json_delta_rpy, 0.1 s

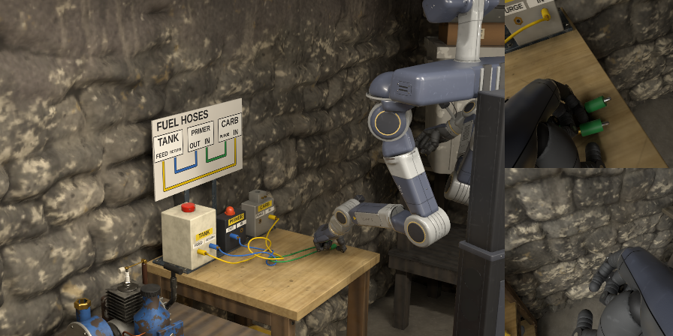R 465 -271 261, 16 59 -79, 97 -26 -1, 13, tips 18 27 106, 18 67 108, 6 44 74, -10 40 66, -21 39 59. L 429 112 0, 15 -40 -90, -94 -35 0, 14, tips 17 -26 107, 17 -67 108, 6 -43 74, -10 -40 66, -21 -39 60. Base. Camera -1306 1458 907, 82 -49 -28, -52 -86 0

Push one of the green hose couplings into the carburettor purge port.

{"left": {"position": {"x": -0.7, "y": 0.3, "z": -1.6}, "grip": 0.14}}
